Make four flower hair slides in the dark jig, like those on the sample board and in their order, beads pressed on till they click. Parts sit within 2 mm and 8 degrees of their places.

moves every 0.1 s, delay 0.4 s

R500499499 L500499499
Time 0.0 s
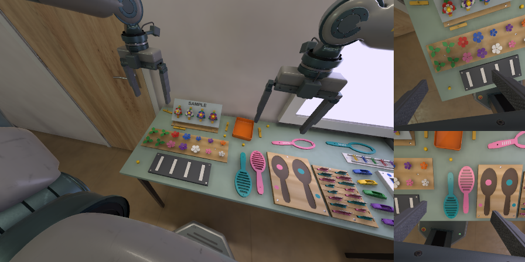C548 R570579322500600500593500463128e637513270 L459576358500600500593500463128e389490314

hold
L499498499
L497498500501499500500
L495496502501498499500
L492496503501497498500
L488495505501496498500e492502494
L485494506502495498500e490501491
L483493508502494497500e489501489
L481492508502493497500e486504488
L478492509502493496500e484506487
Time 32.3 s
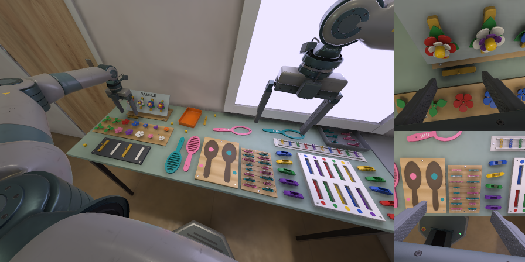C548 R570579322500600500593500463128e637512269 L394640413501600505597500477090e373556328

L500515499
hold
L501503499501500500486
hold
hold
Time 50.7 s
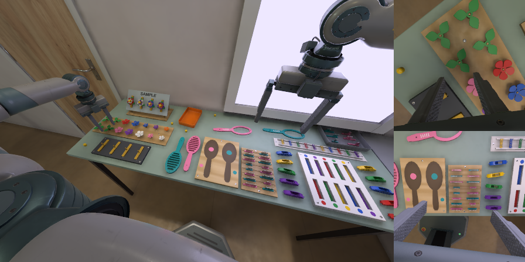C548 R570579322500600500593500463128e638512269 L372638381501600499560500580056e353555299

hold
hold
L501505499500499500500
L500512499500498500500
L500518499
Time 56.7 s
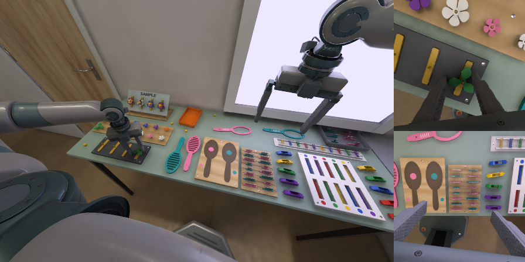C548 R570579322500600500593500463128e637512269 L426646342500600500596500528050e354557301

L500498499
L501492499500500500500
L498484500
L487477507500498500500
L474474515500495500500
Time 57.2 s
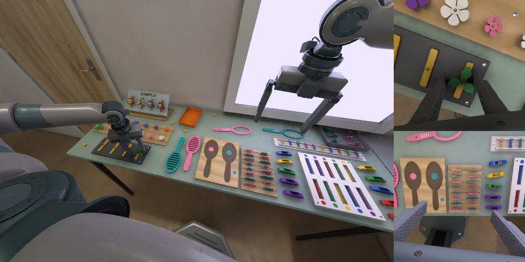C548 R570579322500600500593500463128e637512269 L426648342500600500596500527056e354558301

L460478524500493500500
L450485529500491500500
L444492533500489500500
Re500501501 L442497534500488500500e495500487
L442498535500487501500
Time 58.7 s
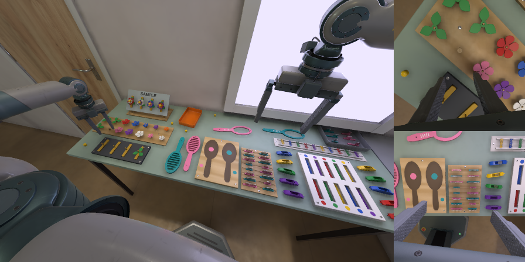C548 R570579322500600500593500463128e638512269 L371639375501600499578500563056e350555294

L476499515501497501500
L487499508
hold
hold
hold
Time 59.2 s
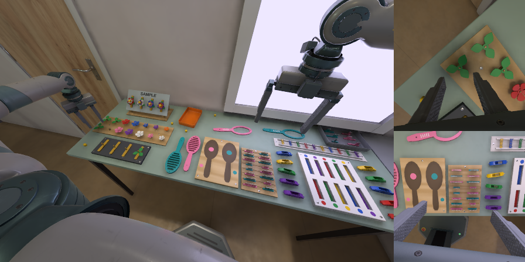C548 R570579322500600500593500463128e638512269 L354638385501600500571500571056e354556301

hold
L500505499
L500512500
L499518500
L500519500
L500516499
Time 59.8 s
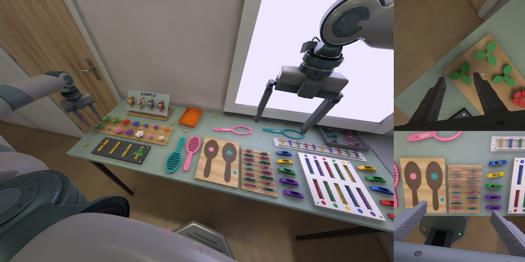C548 R570579322500600500593500463128e638512269 L352639387500600500570500571056e355556303

L501512499
hold
hold
hold
L500499499500499500491
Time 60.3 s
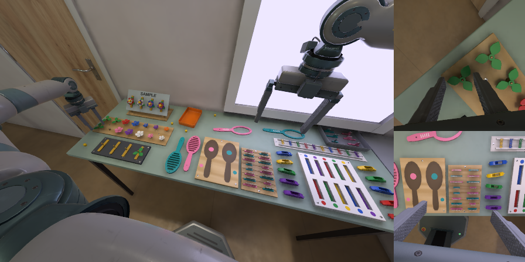C548 R570579322500600500593500463128e638512269 L352646387500600500570500571056e356558304

hold
L500498499
L501492498
L504485497500501500500
L516481489500503500500
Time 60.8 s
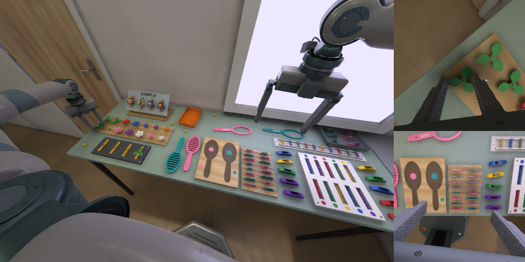C548 R570579322500600500593500463128e638512269 L352647387500600500570500571049e356558304

L530482479500506500500
L545486469500510500500
L552490464500513500500
L557494461500515500500
L558496461500517500500
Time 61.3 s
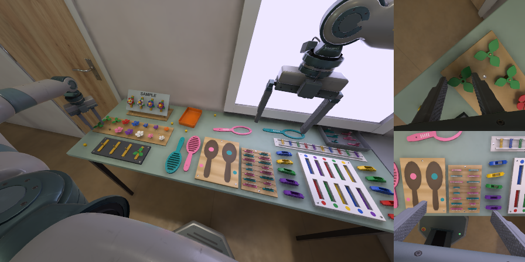C548 R570579322500600500593500463128e638512269 L356643385500600500572500570049e354556301

Re499501502 L559496461500518499500e494500485
L559496460499518499500
L560496460499518499500
L560497459499517499500
L554497463499515499500
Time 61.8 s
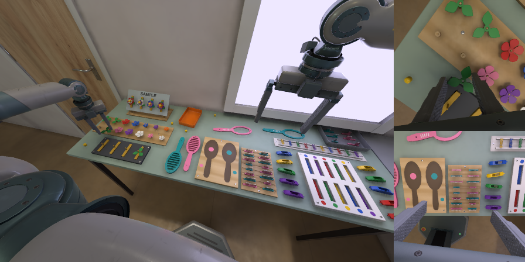C548 R570579322500600500593500463128e638512269 L375640372499600501583500555049e350554293

L547498467499512499500
L537498475500508500500
L527498482500505500500
L515498490
L507499494
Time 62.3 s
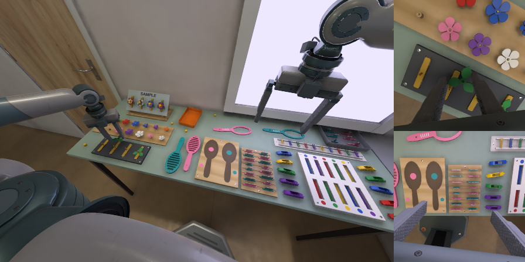C548 R570579322500600500593500463128e637512270 L398639356499600500594500534049e348554289

hold
hold
hold
hold
hold
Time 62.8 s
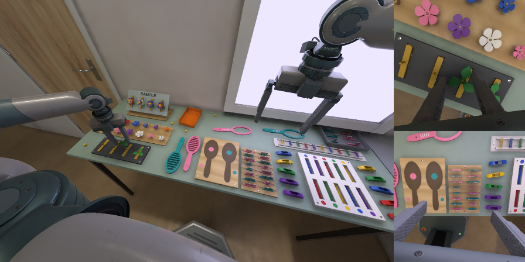C548 R570579322500600500593500463128e637512270 L407639351499600501596500529049e349554291

L502501493
L504503487
L505507484
L504509486
L503509491
L502507496
L501506498
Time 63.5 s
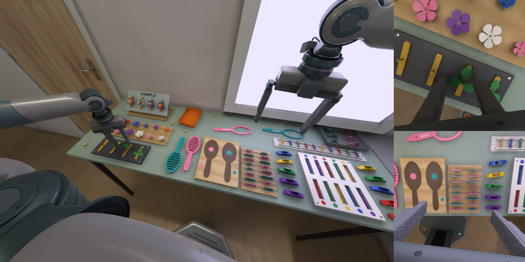C548 R570579322500600500593500463128e637512269 L408640348500600500596500528049e349554290

L501505499
hold
hold
hold
hold
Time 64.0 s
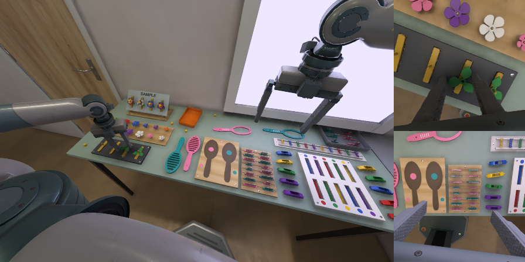C548 R570579322500600500593500463128e637512270 L408643346500600500596500528049e348554289

L500502499
L500506499
L500509499
L501508499
L501505499
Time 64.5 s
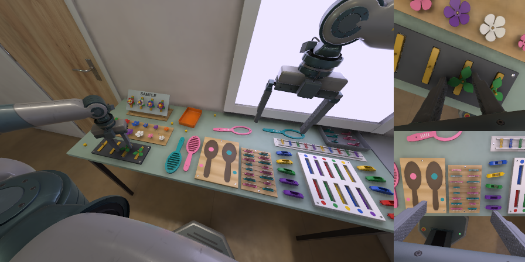C548 R570579322500600500593500463128e637512270 L408644346500600500596500528049e349554290

L501502499500500499506
hold
hold
hold
L500498499
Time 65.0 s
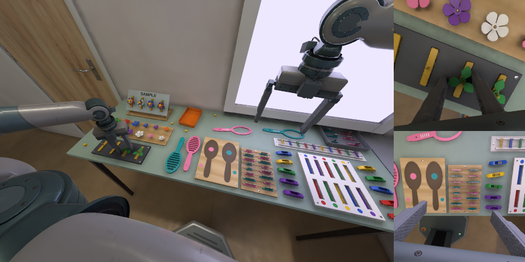C548 R570579322500600500593500463128e637512270 L408648346500600500596500528054e349554291

L500492499
L499484501
L492476512500497501500
L483474526500492501500
L473479540500487500500
L467486550500483500500
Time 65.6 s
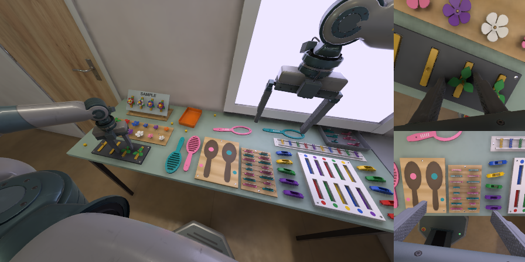C548 R570579322500600500593500463128e637512269 L408646346500600500596500529055e349554290

L464493554500479500500
L463496556500477500500
L463498556501476501500
L463498557501476501500
L463499556501477501500
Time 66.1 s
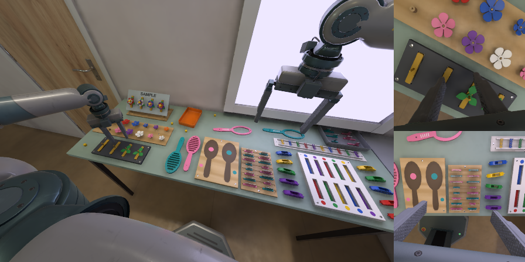C548 R570579322500600500593500463128e637512270 L398639362500600499589500545055e350554293

L463499556501478501500
L466499551501481501500e521504537
L470499545501485501500
L477498535501490501500
L483498524
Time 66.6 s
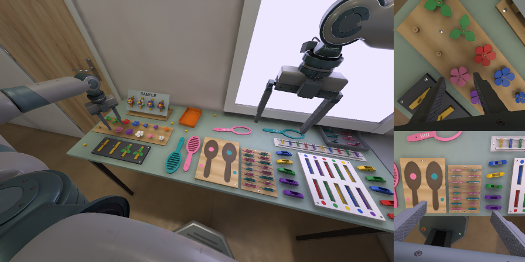C548 R570579322500600500593500463128e637512269 L383638385501600499569500572055e356557306

L491498513501497501500
hold
hold
L500498500501500501500
hold
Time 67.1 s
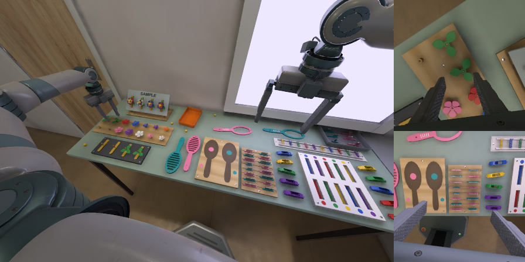C548 R570579322500600500593500463128e637512269 L373638399501600499558500581055e363558316

hold
L500506499
L500512499500499500500
L500518500500498500500
L500519500
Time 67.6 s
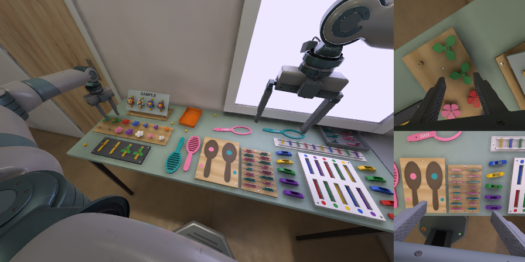C548 R570579322500600500593500463128e638512269 L373638400500600500558500582055e363558316

L500517500
L500512499
L501507498
L501502499501500500492
hold
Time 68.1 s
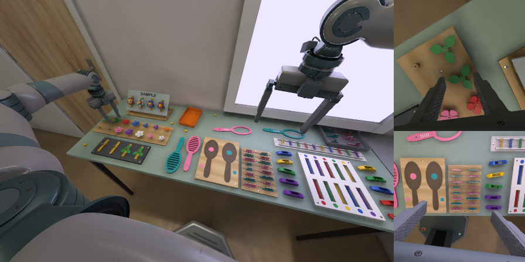C548 R570579322500600500593500463128e638512269 L373645401500600500556500583055e364560317

L500498499
L500492499
L501486496500501500500
L506482485500504500500
L511482471500509500500
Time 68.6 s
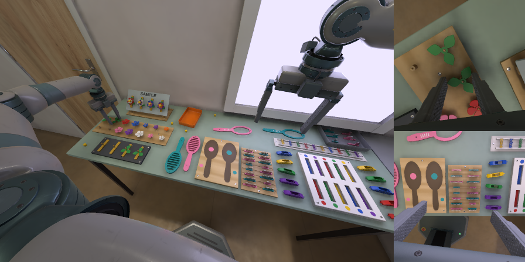C548 R570579322500600500593500463128e637512269 L373647401500600500556500583050e364560317

L516485456500516500500
L519489446500522500500
L521493441499527500500
L522495439499530500500
L522496439499531500500
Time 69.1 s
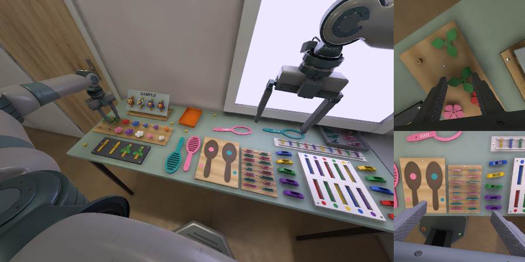C548 R570579322500600500593500463128e637512269 L375642395500600501561500579049e362559313

L522496440499529499500
L520496445499525499500
L517496452499520499500e489496472
L513497463499513499500e492498479
L510498474499508500500e494500486
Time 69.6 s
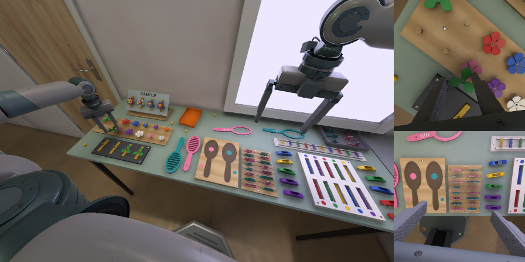C548 R570579322500600500593500463128e637512269 L383640372499600501587500550049e351555296

L506499485e497500493
hold
hold
hold
L501498499
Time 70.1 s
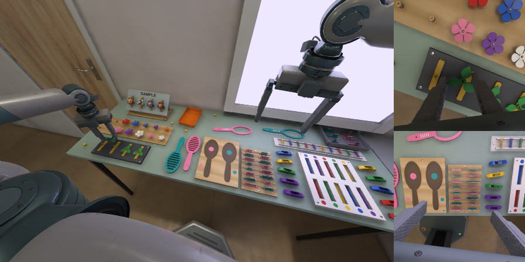C548 R570578322500600500593500463128e637512270 L389639356500600500596500529049e347553284

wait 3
L503501492
L505503486
L506507483501501500500
L505509485
L504509490500501499500
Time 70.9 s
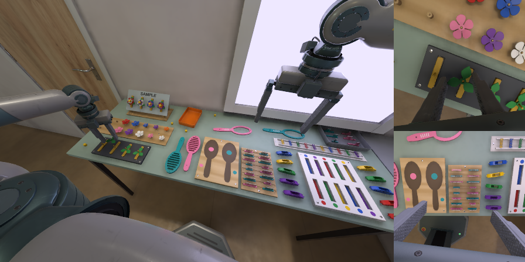C548 R570579322500600500593500463128e637512269 L389639355500600500596500528049e346553283

L502508495
L501506498
L501505499500500500500
hold
hold
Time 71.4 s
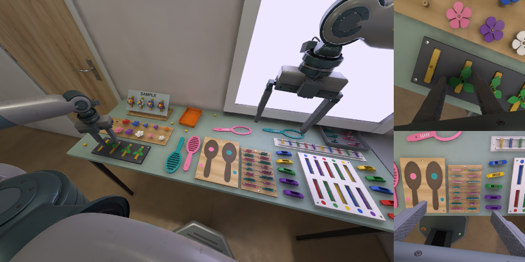C548 R570579322500600500593500463128e637512270 L391642350500600500596500527049e346552281

hold
L500499499
hold
hold
L500502499
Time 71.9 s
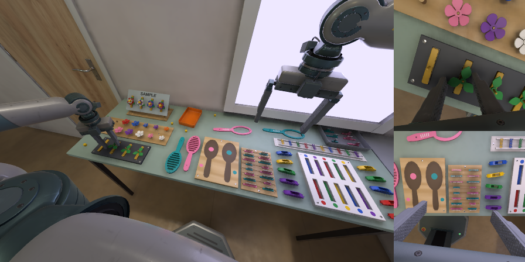C548 R570579322500600500593500463128e637512270 L391644350500600500596500527050e346552282

L500506499
L501509499
L501509499
hold
L501502499500500500506
hold
L500498499
L500491499
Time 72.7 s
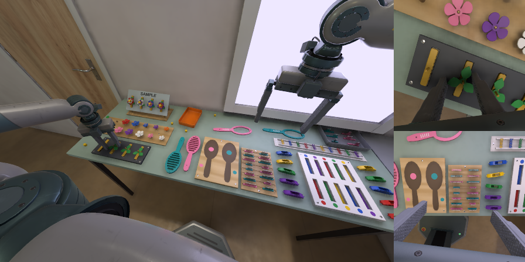C548 R570579322500600500593500463128e637512269 L391647350500600500596500527050e346553283

L499483501
L492476512501497500500
L483474525500494500500
L474479540500490500500
L468486550500487500500
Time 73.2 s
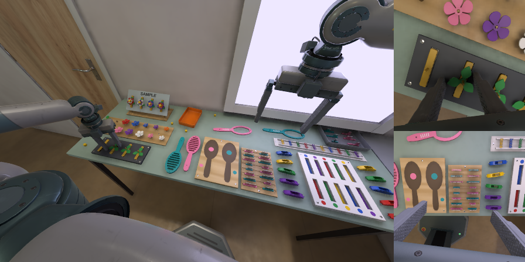C548 R570579322500600500593500463128e637512269 L391647350500600500596500527056e346552282

L465493555500485500500
L463496556501483501500
L463498556501482501500
L463498556501482501500
L463498557501483501500
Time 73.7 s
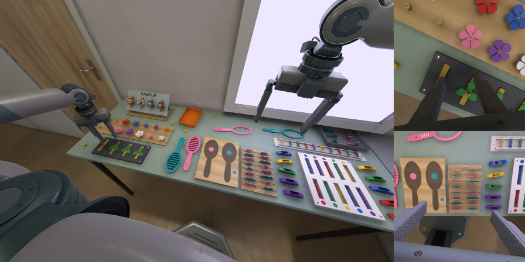C548 R570579322500600500593500463128e637512270 L384639361501600500593500536056e347553286

L463499556501484501500e527508549
L466499551501486501500e529506549
L471499545501489501500
L477498534501492502500
L484498524
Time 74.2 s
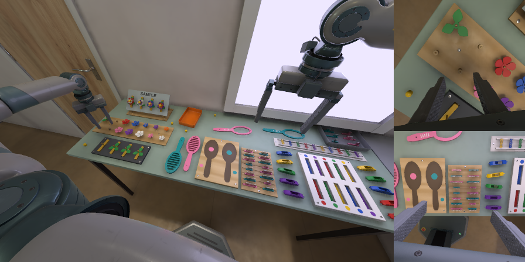C548 R570579322500600500593500463128e638512269 L367638387501600500580499560056e356557306

L490498513
hold
hold
hold
hold
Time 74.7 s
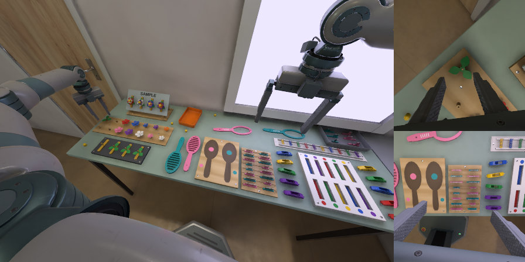C548 R570579322500600500593500463128e638512269 L357638403501600500572500570056e366558320

L501505500500499500500
L501512500
L501518500500498500500
L500519500
L500516499
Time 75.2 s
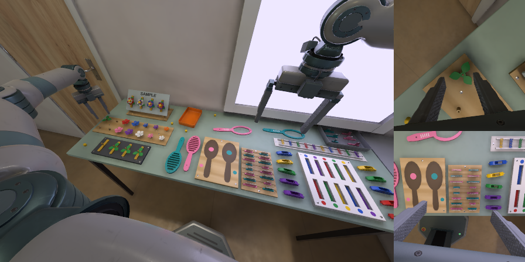C548 R570579322500600500593500463128e638512269 L356638404500600500572500570056e367558320

L500512499
hold
L501502499
hold
hold
